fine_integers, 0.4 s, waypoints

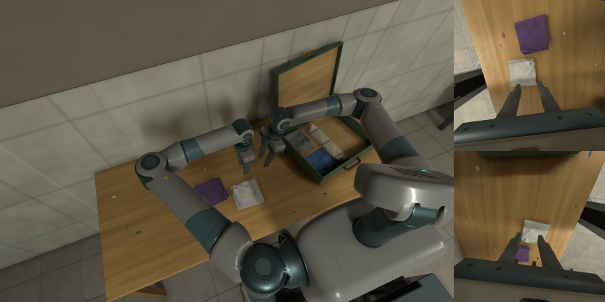R 511 3 212, -5 20 -98, -100 -2 5, 45. L 509 102 212, -6 -2 -100, 100 1 -6, 45. Base. Camera 32 322 1168, 52 -16 -84, -35 -94 -4
51089,274,21165,-21501,21189,2743,4532,50918,10172,21182,-21894,-22182,877,4487,0,0,0

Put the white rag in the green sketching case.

51060,95,21183,-21479,21171,2769,4532,50888,9995,21216,-21879,-22165,837,4486,-106,4181,9
